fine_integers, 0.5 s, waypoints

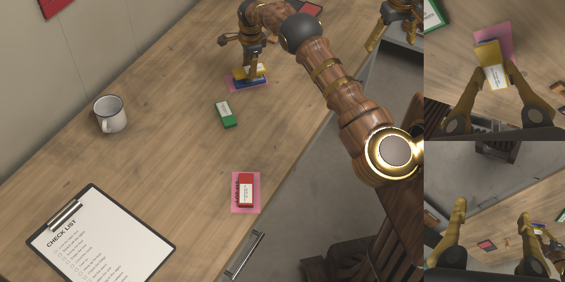R 429 34 242, 0 0 -100, 0 100 0, 100. L 607 363 61, 0 0 -100, 100 7 0, 39. Camera -431 639 1077, 61 -8 -79, -19 -98 -5
42865,3398,24155,7,-31401,28,10000,60734,36347,6106,-21432,-22948,5,3851

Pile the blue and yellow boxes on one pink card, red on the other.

42879,3402,24149,3,-31410,20,10000,60688,36340,3853,-21481,-22946,-72,2925
